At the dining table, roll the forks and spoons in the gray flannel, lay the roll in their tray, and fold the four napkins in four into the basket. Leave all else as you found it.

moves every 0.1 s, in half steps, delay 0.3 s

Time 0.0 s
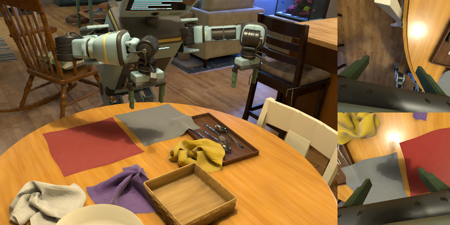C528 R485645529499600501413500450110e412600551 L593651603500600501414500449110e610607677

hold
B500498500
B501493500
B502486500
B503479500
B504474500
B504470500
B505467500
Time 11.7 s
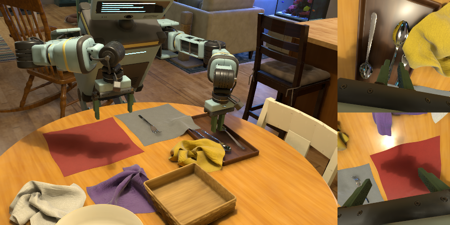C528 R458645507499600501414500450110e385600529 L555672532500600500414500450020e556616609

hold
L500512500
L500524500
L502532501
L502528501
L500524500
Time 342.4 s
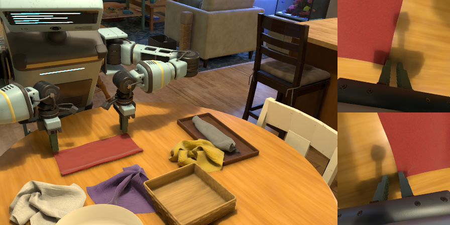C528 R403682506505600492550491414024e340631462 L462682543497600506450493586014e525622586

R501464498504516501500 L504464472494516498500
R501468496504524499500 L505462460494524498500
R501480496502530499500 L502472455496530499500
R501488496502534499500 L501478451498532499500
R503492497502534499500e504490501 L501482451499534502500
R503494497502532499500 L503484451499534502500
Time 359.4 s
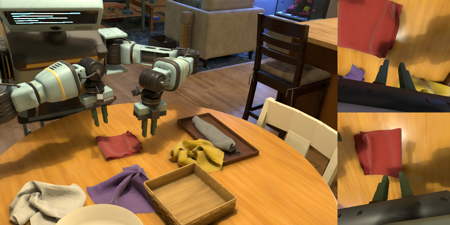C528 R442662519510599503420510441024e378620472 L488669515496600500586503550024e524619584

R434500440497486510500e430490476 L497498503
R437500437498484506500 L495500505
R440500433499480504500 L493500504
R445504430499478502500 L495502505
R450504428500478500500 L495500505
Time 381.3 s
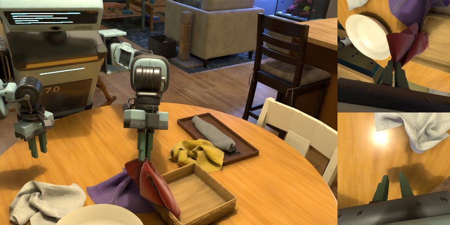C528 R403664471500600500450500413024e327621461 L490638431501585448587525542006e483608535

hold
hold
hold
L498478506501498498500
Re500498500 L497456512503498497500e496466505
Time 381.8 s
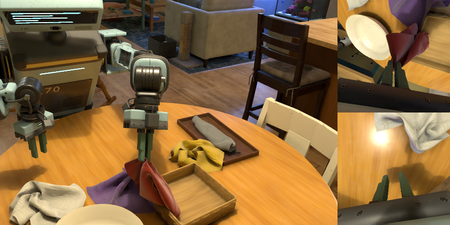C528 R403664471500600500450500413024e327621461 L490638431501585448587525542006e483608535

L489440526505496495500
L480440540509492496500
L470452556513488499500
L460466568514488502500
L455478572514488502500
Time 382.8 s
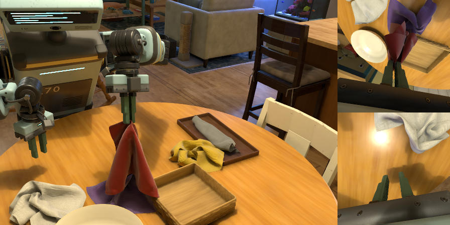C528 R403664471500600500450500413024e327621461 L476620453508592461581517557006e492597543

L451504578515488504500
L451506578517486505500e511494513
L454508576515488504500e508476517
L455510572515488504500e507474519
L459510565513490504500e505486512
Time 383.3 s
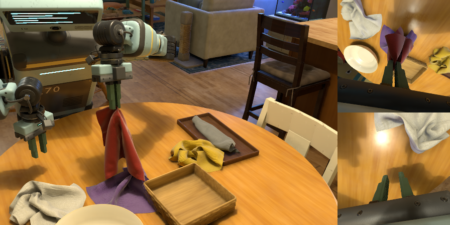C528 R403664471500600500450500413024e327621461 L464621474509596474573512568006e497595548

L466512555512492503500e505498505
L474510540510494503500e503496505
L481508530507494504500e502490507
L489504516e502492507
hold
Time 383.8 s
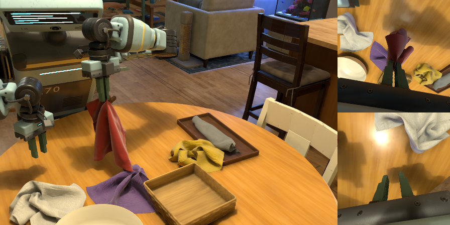C528 R403664471500600500450500413024e327621461 L453623491508599486566506575006e499591552

hold
hold
L500500500
hold
B494500500
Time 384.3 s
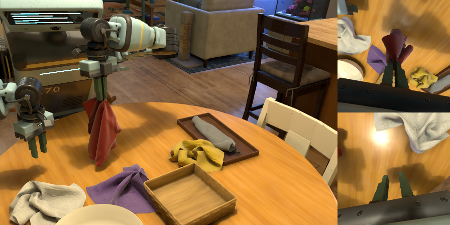C528 R403664471500600500450500413024e327621461 L451624493506599488564505577006e499589553

B485500500
B479500500
B484500500
B494502500
B501506500
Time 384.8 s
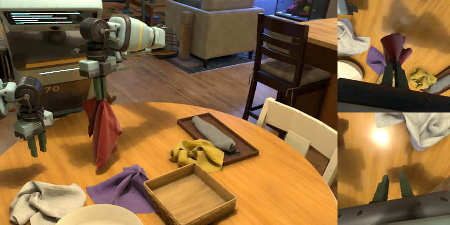C528 R402664474500600501450501413024e326621464 L450624496506599489564505577006e498589555

B502511500
B501517500
B500523500
B500528500
B500531500
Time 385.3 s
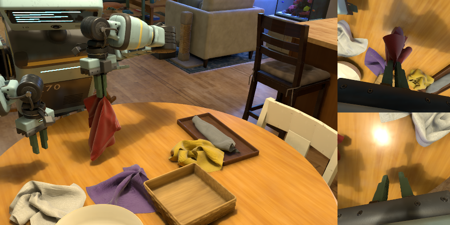C528 R403664478500600501450501413024e326621468 L451624500507599489564505577006e498589560

B500533499
B499535499
B499536500
B500536500
B501535500
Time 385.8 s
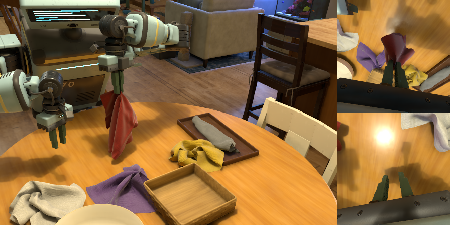C528 R416664486500600500450500413024e339621476 L464624508507599488564505577006e511589567

B500533500
B500530500
B500526500
B500522500
B500517500
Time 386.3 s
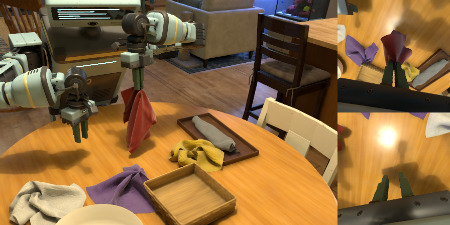C528 R433664496500600500450500413024e355621485 L481624518506599488564505577006e527589577

B500511500
B500505500
hold
hold
hold
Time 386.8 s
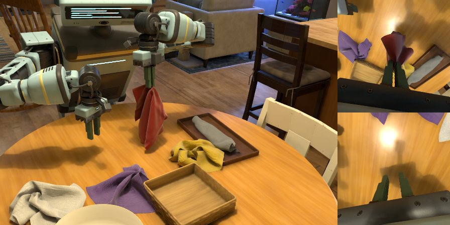C528 R441664501500600500450500413024e365621491 L489624523506599488564505577006e537589582

hold
hold
hold
hold
hold
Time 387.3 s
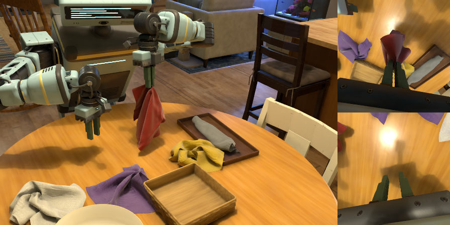C528 R441664501500600500450500413024e365621491 L489624523507599488564505577006e537589582

hold
hold
hold
hold
hold
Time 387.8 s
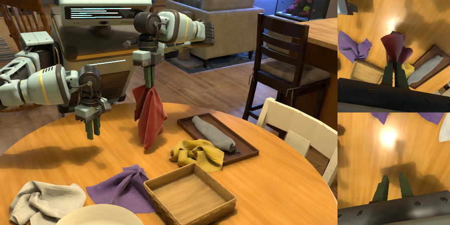C528 R441664501500600500450500413024e365621491 L489624523507599488564505577006e537589582

hold
hold
hold
hold
hold
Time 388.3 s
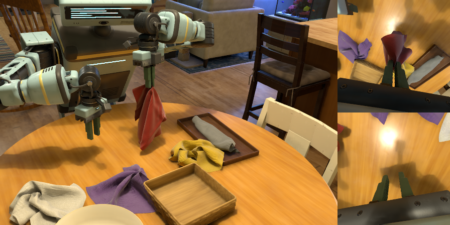C528 R441664501500600500450500413024e365621491 L489624523507599488564505577006e537589582

hold
hold
hold
hold
hold
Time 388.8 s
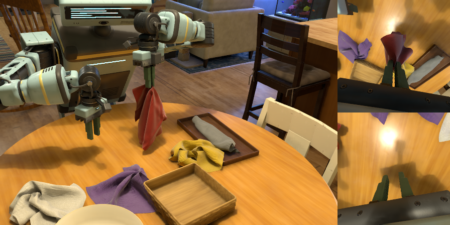C528 R441664501500600500450500413024e365621491 L489624523507599488564505577006e537589582

hold
hold
hold
hold
hold
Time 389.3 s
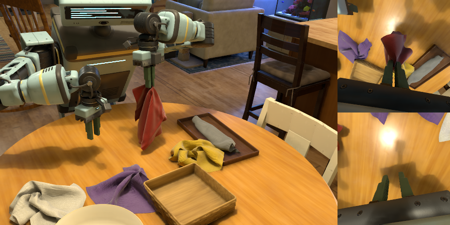C528 R441664501500600500450500413024e365621491 L489624523507599488564505577006e537589582

hold
hold
hold
hold
hold
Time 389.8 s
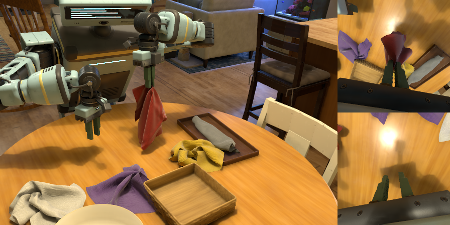C528 R441664501500600500450500413024e365621491 L489624523507599488564505577006e537589582

hold
L499502502
L492512508504500501500
L483524518505500504500
L475532530509500505500
L470532539509500505500
L466526547509500505500
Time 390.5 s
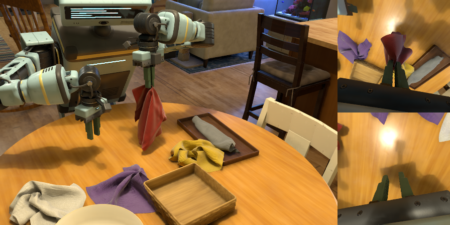C528 R441664501500600500450500413024e365621491 L488624523506599488564505577006e537590582

L463520550507500504500e503500503
L465518552507500504500
L468522547507500504500
L482538528505500504500
L496554505
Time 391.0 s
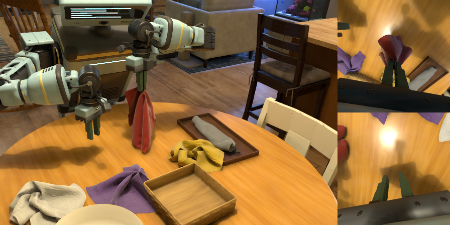C528 R441664501500600500450500413024e365621491 L480632534502600496564502577006e538593582

L508562488502500501500
L510560480
L513556475
L517554469e502526494
L520552466e504522495
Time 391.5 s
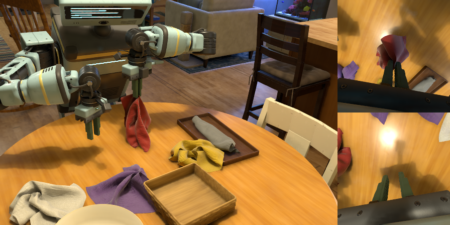C528 R441664501500600500450500413024e365621491 L476642540500600500564500577006e540599581

L519550468
L517550467
L518550466
L517550467
L517546469
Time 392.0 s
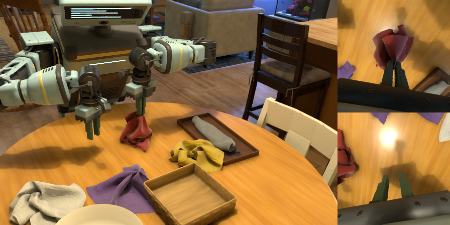C528 R441664501500600500450500413024e365621491 L480658532500600500564500577006e541607579

L516540471
L515534475
L512526480
L508518486
L504510493
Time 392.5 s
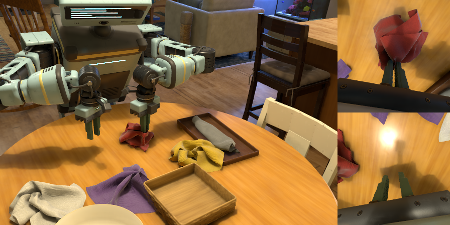C528 R441664501500600500450500413024e365621491 L485671523500600500564500577006e540615577

L501504498
hold
hold
hold
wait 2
L498500499
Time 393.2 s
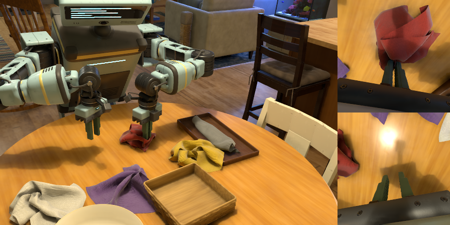C528 R441664501500600500450500413024e365621491 L487675520501600500564500577006e539617577

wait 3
L505500491
L507502481
L509504476e490496491
L511504474
L511502474499500502500
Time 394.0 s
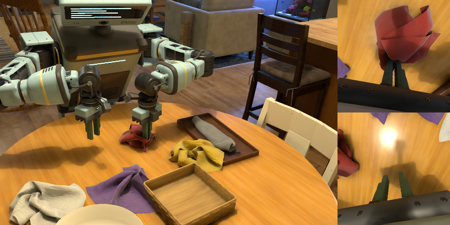C528 R441664501500600500450500413024e365621491 L487675520501600500564500577006e539617576

L508502477
L507502481
L506502487
hold
L501500498
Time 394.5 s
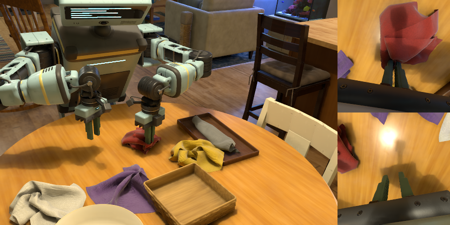C528 R441664501500600500450500413024e365621491 L490676513500600500564500577006e536617574

hold
hold
R509500519500500500508
R520502541500498500500
R529504558
R536506566500496500500
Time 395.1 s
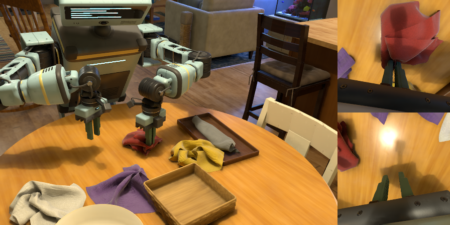C528 R441664501500600500450500414024e365621491 L490676511500600500564500577006e536618574

R543508570
R547508569500496500500
R552510566e573498506
R556512561500496500500
R559512558
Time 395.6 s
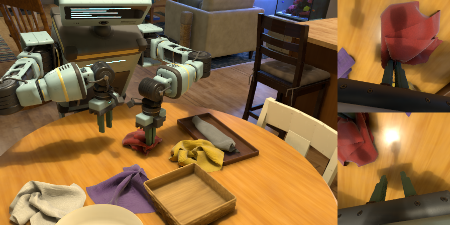C528 R449665516500600500452500412032e376622491 L490676511500600500564500577006e536618574

R559512556500496500500
R560516552
R559518548500496500500
R551522539
R541526530
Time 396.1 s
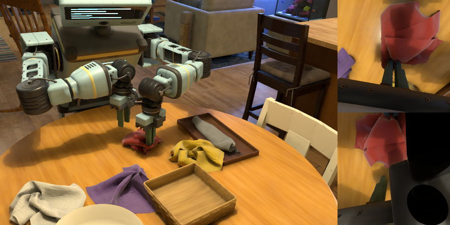C528 R465668534500600500455500411032e397623494 L490676511500600500564500577006e536618574

R530526519
R520522512
R509512507
hold
hold
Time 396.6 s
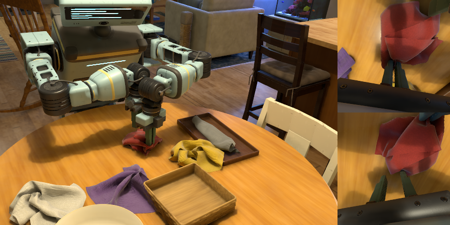C528 R476674542499600500456499410032e411626500 L490676511500600500564500577006e536618574

hold
hold
R501500498
R499500498
hold
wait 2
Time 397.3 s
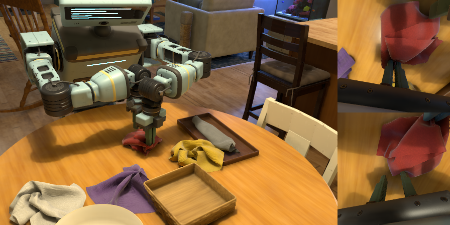C528 R477675543500600500457500410032e412627501 L490676511500600500564500577006e536618574

R500506500
R500512500
R500518500
R499520502e496504499
R499520502
R500518500
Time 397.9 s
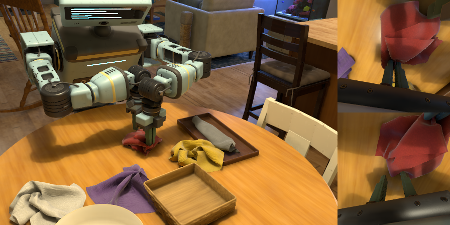C528 R477677543500600500457500410032e412628501 L490676511500600500564500577006e536618574

R500518500
R500514500
R499512502
R499508502
R500504500
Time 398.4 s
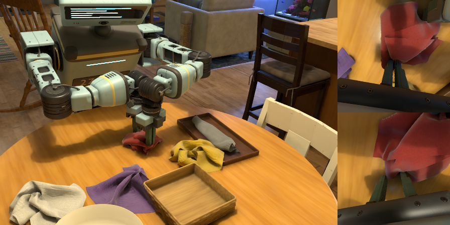C528 R477682543500600500457499410032e412630501 L490676511500600500564500577006e536618574

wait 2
R500500500500500500496
R501500502
hold
R501500502
R501500502
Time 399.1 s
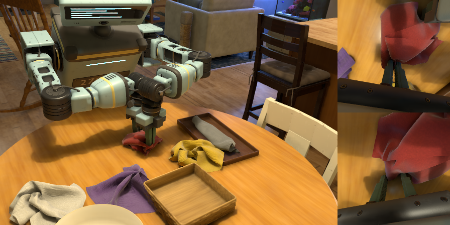C528 R477684543500600500457500410032e412631501 L490676511500600500564500577006e536618574

R501500502500500500496
hold
R500502500500500500496
hold
R500500500500500500496
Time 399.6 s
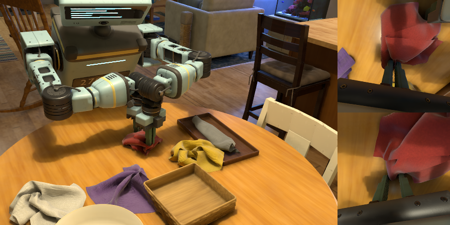C528 R477684544500600500457500410024e412631501 L490676511500600500564500577006e536618574

hold
R500500500500500500496
R500500500
R500500500500500500497
hold
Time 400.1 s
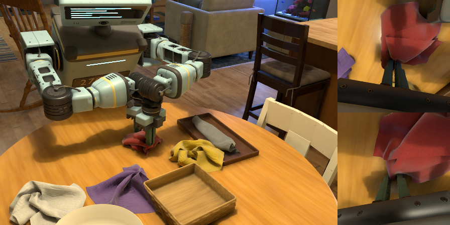C528 R477684544500600500457500410016e412631501 L490676511500600500564500577006e536618574

R500500500500500500497
hold
R500500500500500500497
hold
R493488496500496500500
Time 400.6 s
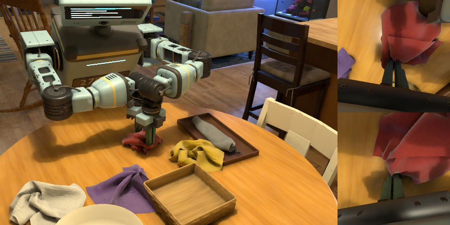C528 R477684544500600500457500410002e412631501 L490676511500600500564500577006e536618574

R484474491500490500506
R473468484500482500500
R466470480500474500500
R461476477500468500500
R458480474500466500500
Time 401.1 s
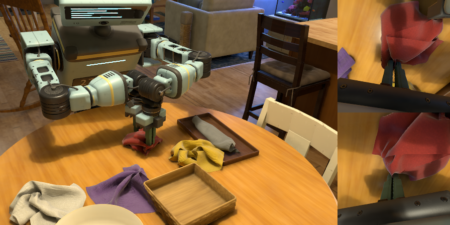C528 R475680543500600500461500408002e411630500 L490676511500600500564500577006e536618574

R458486474499466502500
R458490472499468502500
R462492473500472500500e452488485
R466494474500476500500
R472498480499480502500
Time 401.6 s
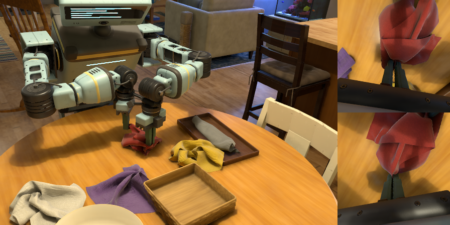C528 R464675536500600499490500401002e400626495 L490676511500600500564500577006e536618574

R478500483499484502500
R486500490
hold
R500500500500500500500
hold
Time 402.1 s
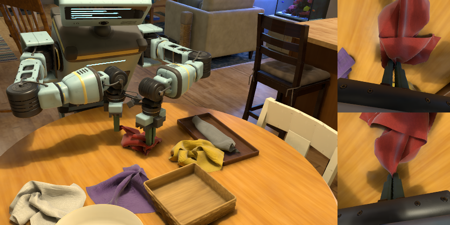C528 R456674530500600500509500400002e390625492 L490676511500600500564500577006e536618574

L500500500500500500516
hold
hold
hold
hold
hold
